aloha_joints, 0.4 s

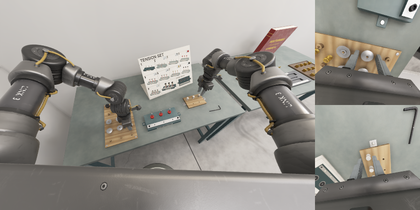R joints 89 14 -128 40 -62 27 14, 677 -308 57, 0 0 -100, -94 -33 0, 29. L joints 91 23 -125 117 -58 -14 109, 412 190 24, 0 0 -100, -94 -33 0, 49. Torso joints 809. Base. Camera 123 2 645, 59 2 -81, 3 -100 0
[1.594, 0.408, -2.187, 2.046, -1.009, -0.247, 1.896, 0.45, 1.547, 0.240, -2.232, 0.695, -1.085, 0.478, 0.243, 0.26, 0.809, 0.000, 0.000, 0.000]

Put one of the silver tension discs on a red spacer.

[1.593, 0.408, -2.186, 2.044, -1.008, -0.247, 1.894, 0.08, 1.547, 0.241, -2.231, 0.696, -1.085, 0.477, 0.244, 0.26, 0.809, 0.000, 0.000, 0.000]
